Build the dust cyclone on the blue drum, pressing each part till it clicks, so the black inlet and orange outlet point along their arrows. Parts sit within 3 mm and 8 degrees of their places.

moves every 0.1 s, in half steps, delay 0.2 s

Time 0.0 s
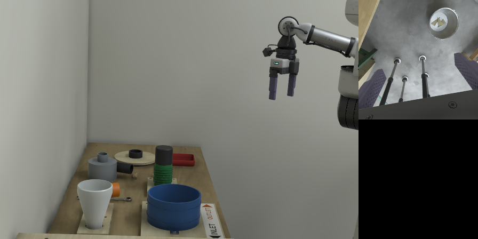C513 R592573672501600499567500574110e673539643

hold
B504500500
B514499500
B528497500
B542496500
B553495500
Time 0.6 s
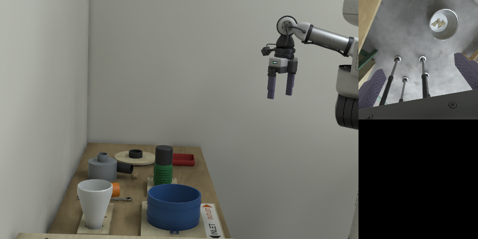C513 R588573676500600500567500574110e669539647

B559494500
B561494500
B560494500
B555495500
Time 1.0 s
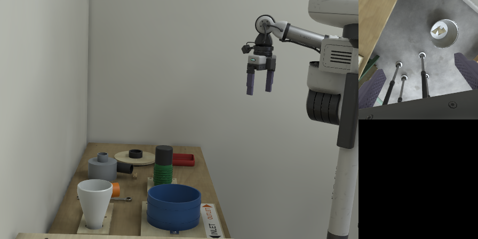C513 R569573696500600499567500574110e653539665

B547496500
B536497500
B522498500
hold
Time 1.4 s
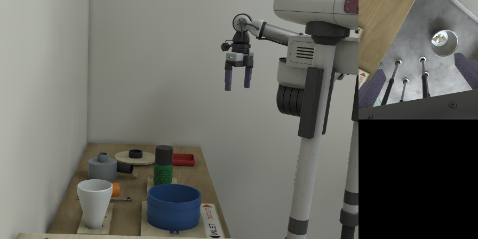C513 R557574709501600499567500574110e638539680

hold
hold
hold
hold
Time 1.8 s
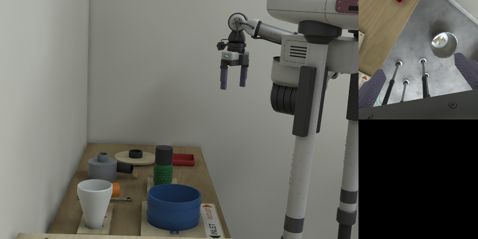C513 R556573710500600500567500574110e637539682

hold
hold
R486508504500502500474
R468516509500504500500
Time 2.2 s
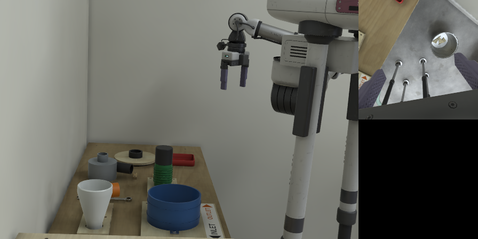C513 R556573710500600499567500574110e637539682

R450524512500506500500
R439532515500508500500
R425542521500508500500
R413548523500508500500
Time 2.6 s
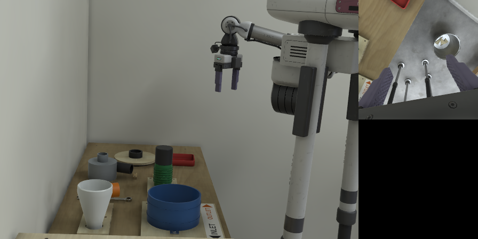C513 R546578713501600499570500572084e629539687

R407550524500508500500
R407552524502508501500
R407554522502508501500
R409556522502510501500
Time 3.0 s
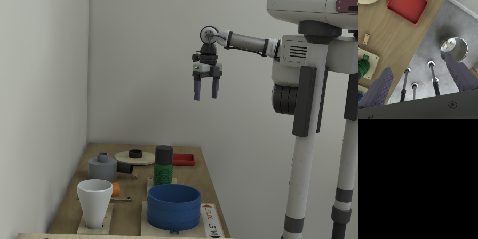C513 R525590719501600499575500567084e612543695

R409556524499510502500
R409558524499508502500
R411560523502508501500
R413560523502508501500
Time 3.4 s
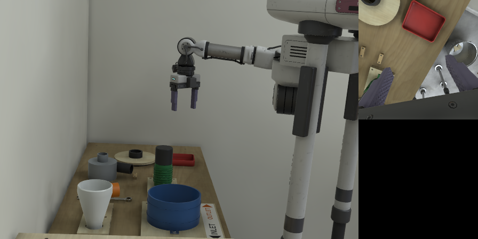C513 R505602724501600499579500562084e593548700

R413562523502508501500
R416566522502508501500
R416570520502510501500
R420572521501510503500
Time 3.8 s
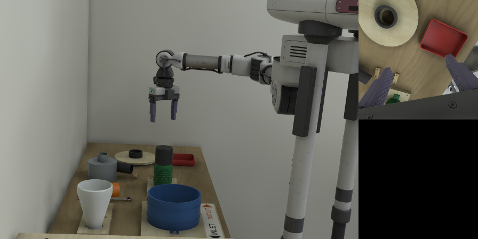C513 R489614728501600499582500557084e574555701

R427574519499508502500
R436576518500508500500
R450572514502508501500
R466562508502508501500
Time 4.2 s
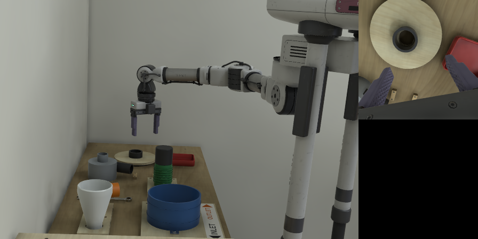C513 R472632733501600499586500551084e554564696

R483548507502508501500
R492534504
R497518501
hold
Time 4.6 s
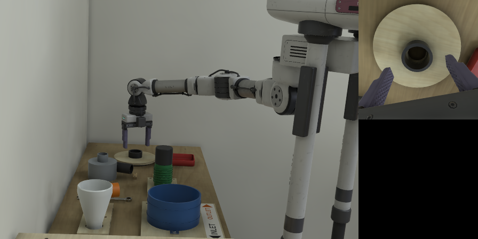C513 R469641734501600500588500547084e547570693

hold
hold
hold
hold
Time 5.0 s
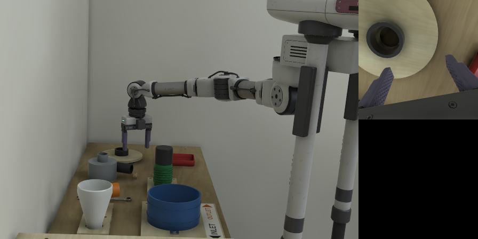C513 R468641734501600500588500547084e547570693

R486496506505502504500
R469492513510500507500
R457492518514500509500
R454492521516500509500
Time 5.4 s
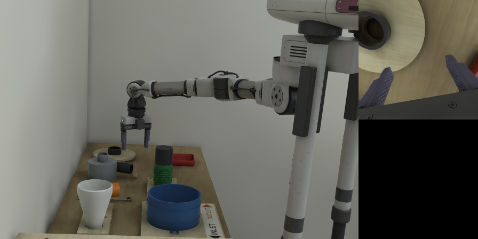C513 R465640735498600503588500547084e546570692

R449496522518500510500
R449498522518500510500
R455502517516500509500
R466504517512500508500
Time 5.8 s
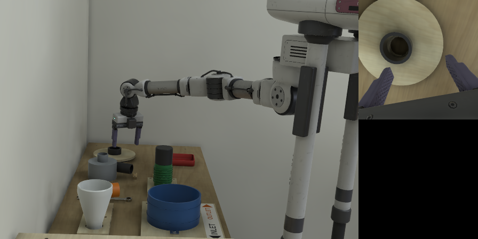C513 R455639740491598515588500547084e538570688

R480504511507500504500
hold
hold
hold
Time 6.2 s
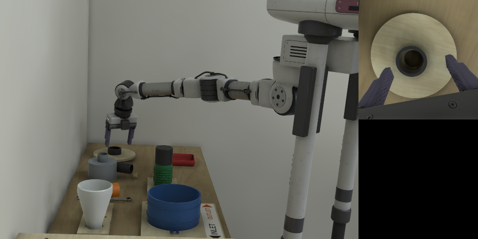C513 R450640742488597521588501547084e534570685

hold
R486500504
R474500509
R480500504500498500500
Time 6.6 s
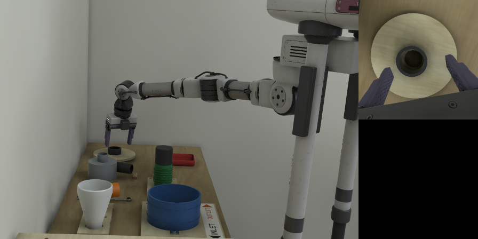C513 R449640743488597521588501547084e533571684

R493500502
hold
R500500500
R500504500
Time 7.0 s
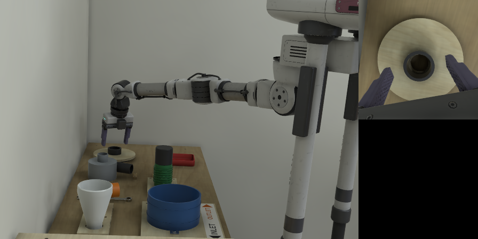C513 R447640743488597521588501548084e527571680

R500516500
R500530500503502499500
R498536499
R498532499500500500460
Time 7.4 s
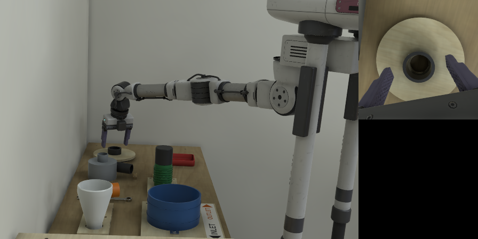C513 R447643743488597522588500547084e526573678

R500522500500500500460
R500510500500500500460
R500504500
R500502500500500500460
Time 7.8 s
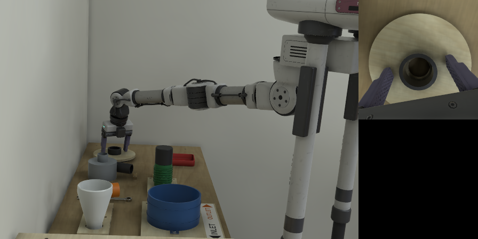C513 R446648743488597522588500547067e523576675

R500500500500500500460
R500500500500500500490
R500500500500500500490
R500500500500500500490
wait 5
R500484500
R500466500500498500500
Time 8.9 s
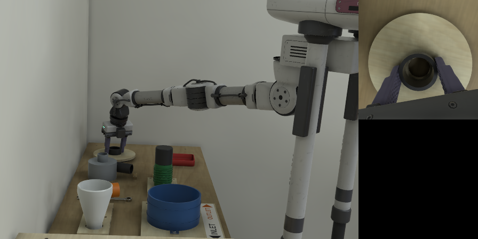C513 R446648743488597522588500547053e523576675

R501442503
R500426500500498500500
R502410494
R504402487500498500500
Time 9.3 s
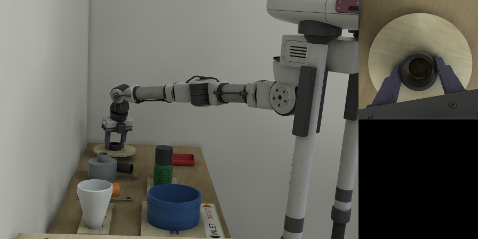C513 R446640743488597522588500548053e528570680

R510398474
R517404457500498500500
R524414443
R528424431498498499500
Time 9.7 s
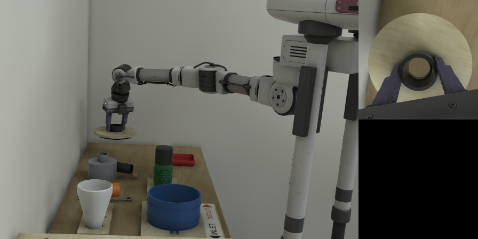C513 R448617738488597522587500549053e538558688

R531434422
R533444414498498499500
R535452408
R536460404498496499500
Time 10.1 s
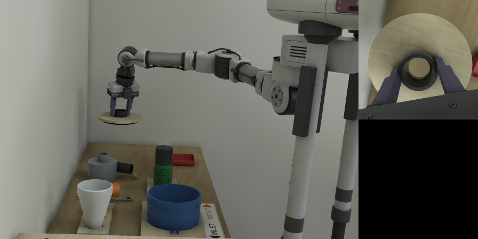C513 R455603721488597522586499550053e551547693

R536468402
R537474401
R537478401498498499500
R538482399e522484503
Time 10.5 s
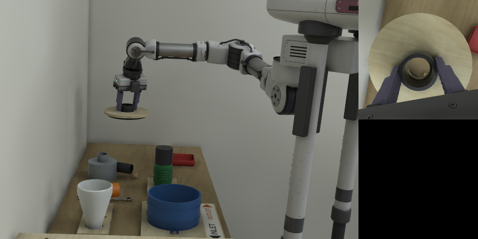C513 R462596704488597522586499552053e559540695

R536486398498498499500
R536490398500498500500
R538494399
R538498397497498501500
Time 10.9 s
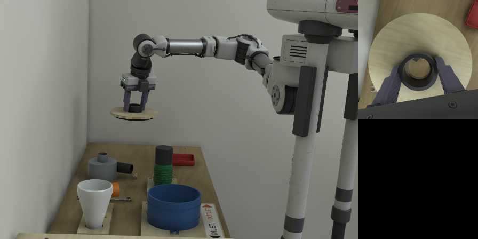C513 R471593680488597522585499553053e563536695

R538502397
R536502398498496499500
R536506398
R538510397
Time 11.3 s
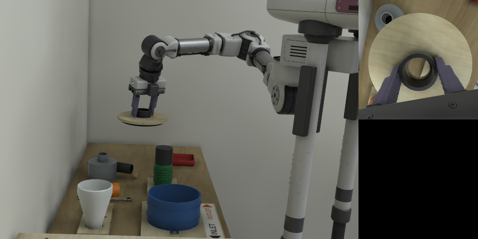C513 R479593658487597521584499554053e562533694

R540512399498498499500
R539514401
R537518401500498500500
R537524401500498500500e436518478
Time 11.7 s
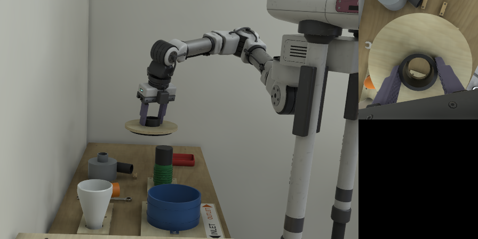C513 R486595639487597521583499555053e555530691

R538528403498496499500e429542480
R538532405e424530468
R535536406e421510452
R535542408500498500500e419508444
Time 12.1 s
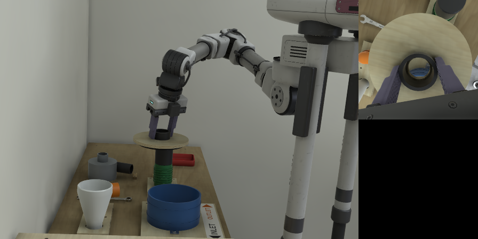C513 R494601618487597521582499557053e540535685

R532552416
R529558425498498499500
R523558444498498499500
R516554463
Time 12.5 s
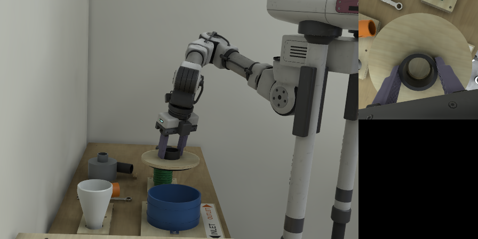C513 R502613598487597521582499558053e523538673

R508542480500498500500
R503530490
R501516498500498500500
hold
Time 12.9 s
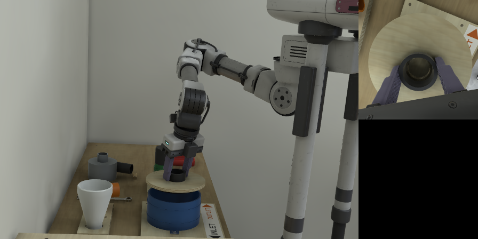C513 R504622593486597521581499559053e517542667

R500498500
hold
hold
hold
R499506502
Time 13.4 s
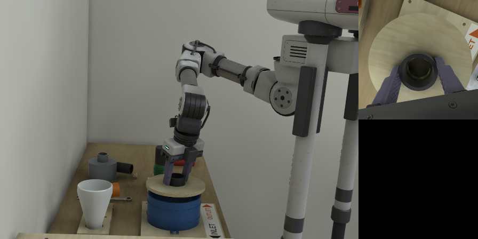C513 R504623593486597521581499559053e516543667

R497514503498500499500
R497518501
R499516502
R500516500
R500514500
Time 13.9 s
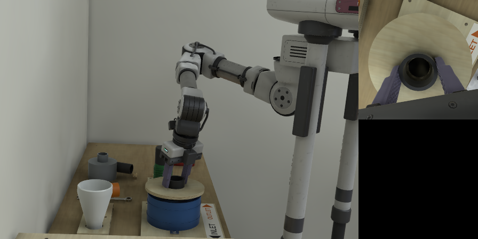C513 R504626593487597520581499559053e516545667

R500508500
hold
hold
R500512500
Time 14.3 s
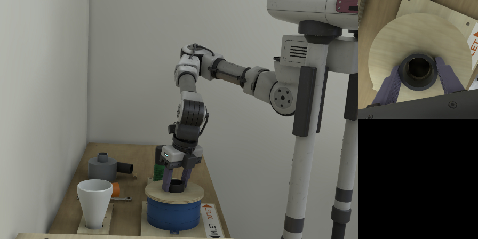C513 R503628593486597521581499559053e516546667

R500518500
R500524500
R501526498
R500528500
R500524500
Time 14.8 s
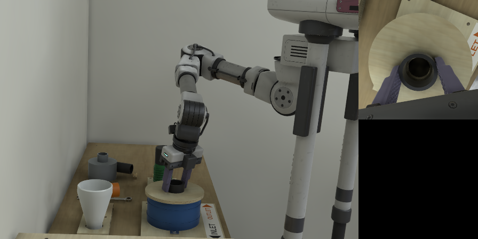C513 R503628593486597521581499559053e516546667

R500514500
R500504500
R501502498
R501500498
hold
